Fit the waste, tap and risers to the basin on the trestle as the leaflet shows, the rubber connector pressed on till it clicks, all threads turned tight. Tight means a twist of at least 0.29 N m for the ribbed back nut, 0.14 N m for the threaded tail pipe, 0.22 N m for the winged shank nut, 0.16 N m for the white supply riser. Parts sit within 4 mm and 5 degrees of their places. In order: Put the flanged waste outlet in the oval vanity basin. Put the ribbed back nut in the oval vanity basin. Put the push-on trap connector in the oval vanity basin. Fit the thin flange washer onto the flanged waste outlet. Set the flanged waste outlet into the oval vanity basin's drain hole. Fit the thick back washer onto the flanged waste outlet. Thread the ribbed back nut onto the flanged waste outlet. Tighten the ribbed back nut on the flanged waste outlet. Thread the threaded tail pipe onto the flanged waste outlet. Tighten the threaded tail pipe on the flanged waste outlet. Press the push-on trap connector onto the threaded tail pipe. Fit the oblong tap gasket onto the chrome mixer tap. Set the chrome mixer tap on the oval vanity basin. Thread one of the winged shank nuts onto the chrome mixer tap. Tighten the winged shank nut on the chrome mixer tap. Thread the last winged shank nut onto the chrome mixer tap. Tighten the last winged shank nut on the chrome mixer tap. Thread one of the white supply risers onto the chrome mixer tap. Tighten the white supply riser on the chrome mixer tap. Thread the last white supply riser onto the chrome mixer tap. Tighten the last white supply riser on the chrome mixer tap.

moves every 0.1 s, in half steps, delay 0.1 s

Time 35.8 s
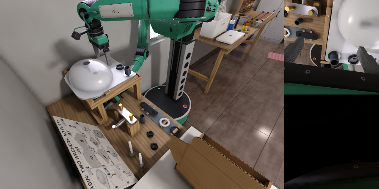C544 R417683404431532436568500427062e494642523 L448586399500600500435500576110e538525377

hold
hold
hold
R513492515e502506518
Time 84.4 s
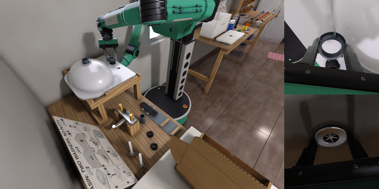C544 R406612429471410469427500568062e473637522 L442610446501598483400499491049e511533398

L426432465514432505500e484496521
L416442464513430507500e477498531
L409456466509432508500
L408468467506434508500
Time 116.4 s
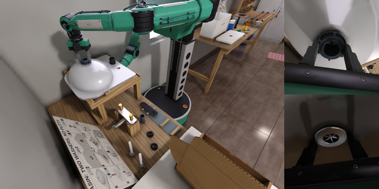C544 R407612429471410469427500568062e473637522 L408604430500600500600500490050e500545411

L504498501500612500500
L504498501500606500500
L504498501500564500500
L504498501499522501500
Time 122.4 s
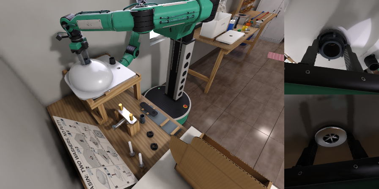C544 R407612429471410469427500568062e473637522 L408604430500600499524501597050e500544411

L504498501500610500500e496502507
L504498501500608500500
L506498503500608500500
L506498503500608500500
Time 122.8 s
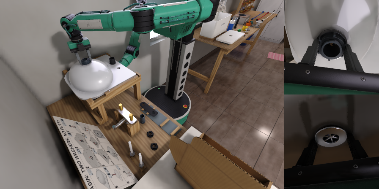C544 R407612429471410469427500568062e473637522 L408605430500600500589500547050e500545411

L506498503500610500500e497502506
L506498503500608500500
L506498503500608500500
L504498501500610500500
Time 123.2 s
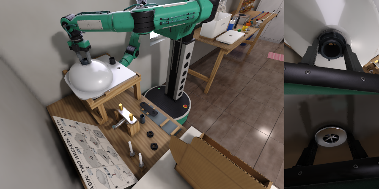C544 R407612429471409469427500568062e473637522 L408605430499600500594500465050e500545410

L504498501500608500500e496506507
L506498503500602500500
L504498501500564500500
L504498501500522500504
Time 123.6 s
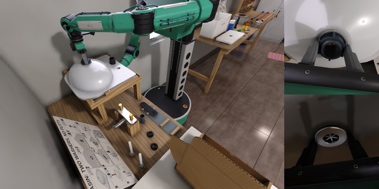C544 R407612429471410469427500568062e473637522 L408605430500600500540500408051e500546410

hold
hold
hold
hold
L504498501500506500514
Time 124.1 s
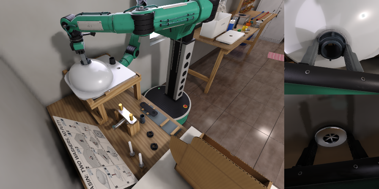C544 R407612429471410469427500568062e473637522 L408605430500600500532500405050e500547411

hold
hold
hold
L508478500499496501500
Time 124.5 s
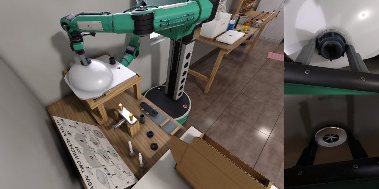C544 R407612429471410469427500568062e473637522 L408605430500600500530500405064e500547411

L514444494500490500500e505468494
L533438479500468500500
L563464458500434500500
L584492441501414499500e566496414
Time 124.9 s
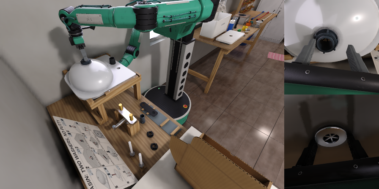C544 R407612429471410469427500568062e473637522 L413596426500600500548500412064e503541407

L589506438501408499500e571500416
L589518441501406499500e573502423
L588530442501406499500
L585544445500408500500
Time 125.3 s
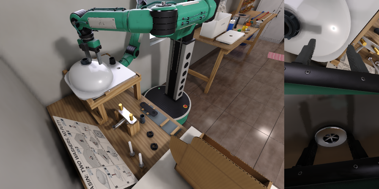C544 R407612429471410469427500568062e473637522 L432598413500600500593500464064e519540387

L583554448499412499500
L581562453499416499500e566526455
L577568457499420499500e562528462
L573572459499422499500e558530469
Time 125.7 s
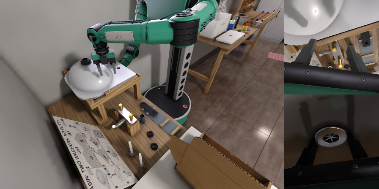C544 R407612429471410469427500568062e473636522 L450611401499600499595501530064e537544374

L572576460499420499500e554534474
L572574460500418500500e554536476
L572576460501416499500e557538479
L569574460500412500500e557536482
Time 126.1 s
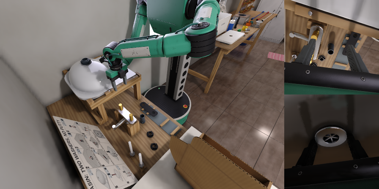C544 R407612429471410469427500568062e473637522 L465629392501600499559500581064e551551367

L568574462500410500500e553542486
L566574460500408500500e553540489
L564574463500408500500e551536492
L562572465499410501500
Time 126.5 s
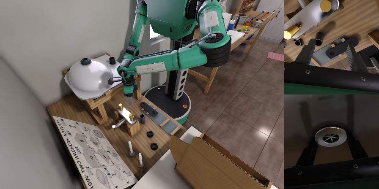C544 R407612429471410469427500568062e473637522 L480646382501600500493500600064e564559364

L559572465499412501500
L550568470499424501500
L536560479499444501500
L524540489500466500500e509516502
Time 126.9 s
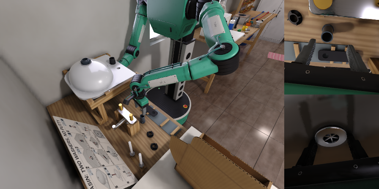C544 R407612429471410469427500568062e473637522 L492662375500600500437500577064e575568363

L511516497500486500500
hold
hold
hold
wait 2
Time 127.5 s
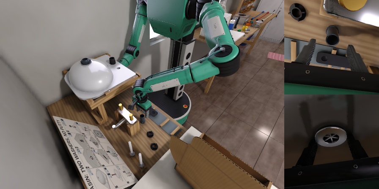C544 R407612429471410469427500568062e473637522 L494666374500600500429500570064e577570364

L499496501
hold
L500498503
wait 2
L501514501500500500488
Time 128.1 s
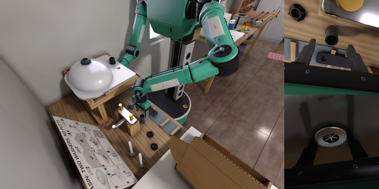C544 R407612429471410469427500568062e473637522 L493666374500600500429500570064e576570364

L500530500
L500540500
L501540501
L503536503
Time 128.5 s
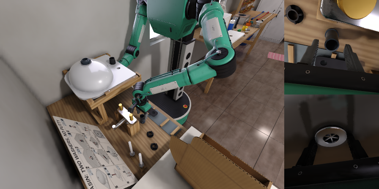C544 R407612429471410469427500568062e473637522 L493673373500600500429500570052e575573365

L501526501
L500514503
hold
hold
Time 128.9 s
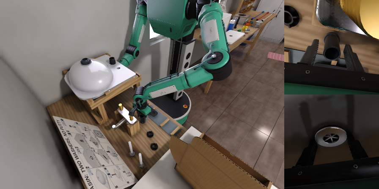C544 R407612429471410469427500568062e473637522 L493679373500600500429500570052e573577366

hold
L501496501499500501468
hold
hold
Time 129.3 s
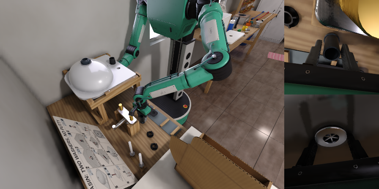C544 R407612429471410469427500568062e473637522 L493679373500600500429500570031e573577366

hold
L497478506500496500500
L491442510500490500500e495472493
L479412516500480500500e490458491
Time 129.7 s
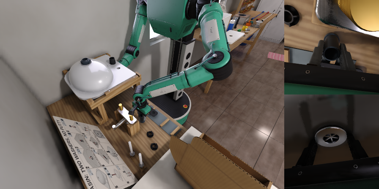C544 R407612429471410469427500568062e473637522 L492676374500600500427500569030e574576366

L468400523500470500500
L460396529500464500500
L459396530500462497500
L456396533501460499500
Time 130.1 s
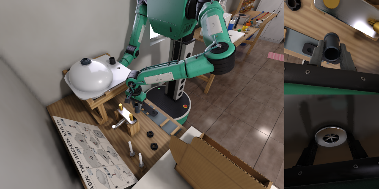C544 R407612429471410469427500568062e473637522 L484654379499600500413500549030e572567364

L452398532500460500500e456464503
L446400532499458501500e448460506
L441406532500454500500e441462511
L435410533500450500500
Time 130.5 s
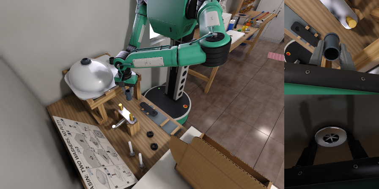C544 R407612429471410469427500568062e473637522 L473632385500600499402500519030e563559364

L429414533497448500500
L425422534497448500500
L421426539499448501500
L420430546499450501500e414470540
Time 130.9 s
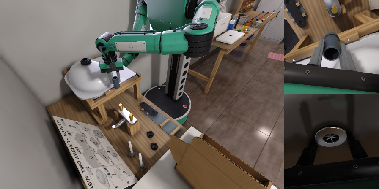C544 R407612429471410469427500568062e473637522 L456614393501600499402500479030e548552369

L422434553499454501500e412466549
L422436556499458501500e415468555
L423440560500460500500
L426444565500462500500
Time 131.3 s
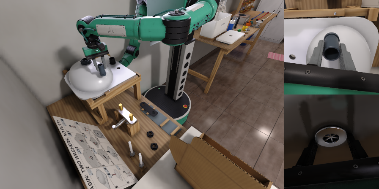C544 R407612429471410469427500568062e473637522 L440601402501600499414500450030e530544379

L425446570500466503500
L425448570500468503500
L429454568500468503500e426476587
L438468562500472503500
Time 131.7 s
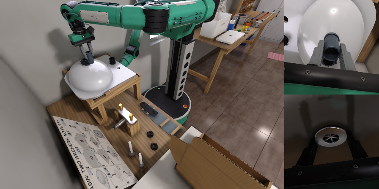C544 R407612429471410469427500568062e473637522 L420589419501600500433501426030e513540394

L450488549500478503500
L469502531500484503500
L489502515
hold
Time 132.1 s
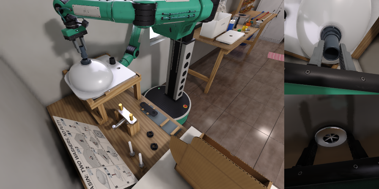C544 R407612429471410469427500568062e473637522 L410587428500600500445500416030e502538409

hold
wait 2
L506498500
L508498500
hold
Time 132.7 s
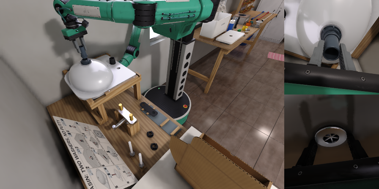C544 R407612429471410469427500568062e473637522 L410587428500600500445500416030e502538409

hold
hold
L496504504
L489514509
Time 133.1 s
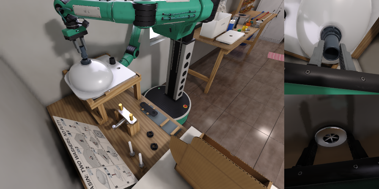C544 R407612429471410469427500568062e473637522 L411587428500600500445500416030e502538409

L493514510
L500510506
L504508501
L506506500
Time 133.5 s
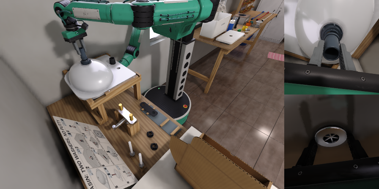C544 R407612429471410469427500568062e473637522 L408590430500600500445500416030e500540411

hold
hold
L504502501500548500500
L504502501500596500500e497502506
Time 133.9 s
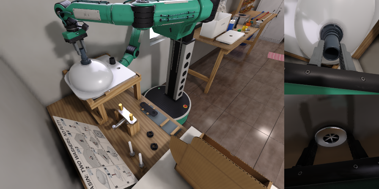C544 R407612429471410469427500568062e473637522 L408591430500600500445500416030e500540411

L506500500500610500500
L506500500500612500500
L504500501500612500500e496506507
L504500501500612500500
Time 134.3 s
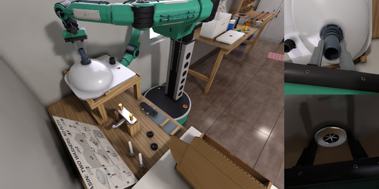C544 R407612429471410469427500568062e473637522 L408591430500600500402500480030e500540411

L504500501500612500500
L504500501500612500500e497504506
L504500501500612500500
L504500501500612500500
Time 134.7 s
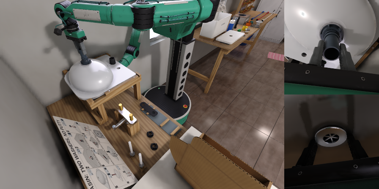C544 R407612429471410469427500568062e473637522 L408591430500600500420500561030e500541411

L504500501500612500500e496500507
L504498501500612500500
L504498501500612500500
L504498501500612500500
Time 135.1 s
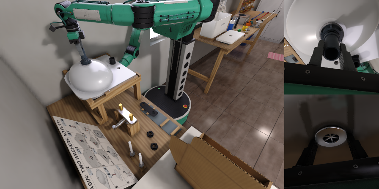C544 R407612429471410469427500568062e473637522 L408591430500600500494500600030e500541411

L504498501500610500500e496502507
L504498501500610500500
L504496501500612500500
L504496501500612500500e496502507
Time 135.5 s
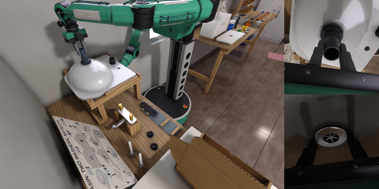C544 R407612429471410469427500568062e473637522 L408591430500600500572500570030e500541411

L504494501500612500500
L504494501500610500500
L504492501500610500500e495496509
L504490501500612500500
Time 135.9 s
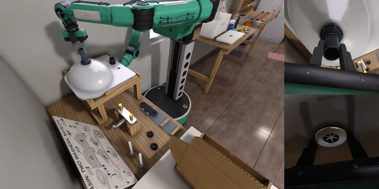C544 R407612429471410469427500568062e473637522 L408591430500600500600500491030e500542411

L504488501500612500500
L504488501500604500500
L504488501500564500500
hold
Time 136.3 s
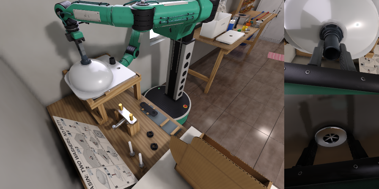C544 R407612429471409469427500568062e473637522 L408591430500600500560500420030e500542411

hold
L504488501500500500500
hold
L504488501500492500510
L504492501500452500500e498492509
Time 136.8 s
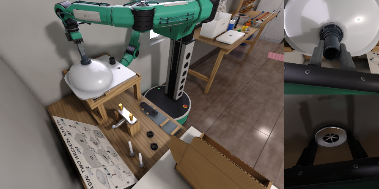C544 R407612429471409469427500568062e473637522 L408591430500600500553500415030e500542411

L504500501500410500500
L504506501500392500500
L506504500500390500500
L507500501500390500500e495498506
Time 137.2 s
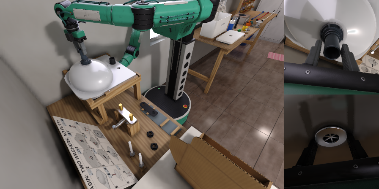C544 R407612429471410469427500568062e473637522 L408591429500600500591500458040e500542411

L504498501500388500500
L504496501500388500500
L504498501500390500500
L504498501500390500500e496502507
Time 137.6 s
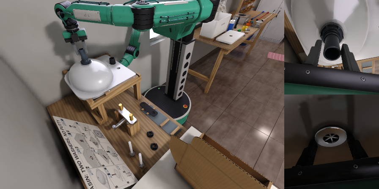C544 R407612429471410469427500568062e473637522 L408591429500600500591500541040e500541411

L504498501500390500500
L504496501500390500500e499496507
L506498503500388500500
L504496501500388500500
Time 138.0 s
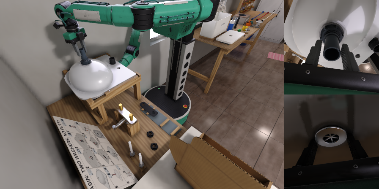C544 R407612429471410469427500568062e473637522 L408591429500600500530500596040e500541411

L506496500500390500500
L506496503500390500500e497500506
L504498501499388501500
L504498501499388501500
